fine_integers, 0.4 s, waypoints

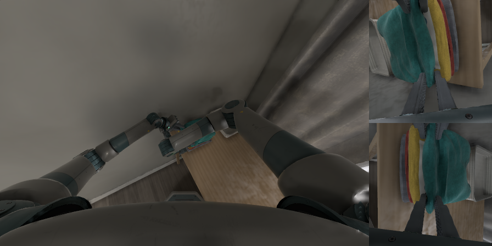R 482 -43 855, 44 -48 -76, 24 -75 61, 19. L 607 22 855, 32 -54 -78, -32 71 -63, 19. Base. Head 0 54. Camera 129 1 1591, 58 0 -82, 0 -100 0
48214,-4348,85501,24441,4934,4746,1921,60662,2201,85549,-6232,27089,-9410,1935,0,0,0,-23,9507

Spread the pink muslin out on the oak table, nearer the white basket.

47917,-3704,85655,24619,5063,4725,1919,60379,2860,85672,-6382,27164,-9156,1933,-2,6,5,-30,9508
